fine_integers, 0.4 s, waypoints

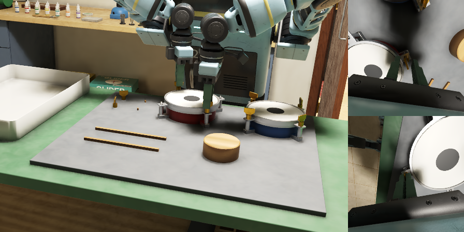R 314 -92 86, -1 0 -100, 88 48 0, 3. L 469 29 87, 0 0 -100, 100 2 0, 28. Base. Camera 1582 205 489, -90 -22 -37, -25 97 5
31432,-9248,8638,-15955,-27017,55,292,46910,2919,8680,-21945,-22478,50,2757,0,0,0

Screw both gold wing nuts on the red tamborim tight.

31548,-9322,8713,-15985,-27089,162,4292,46968,3019,8674,-22012,-22407,61,0,9,-1,-1
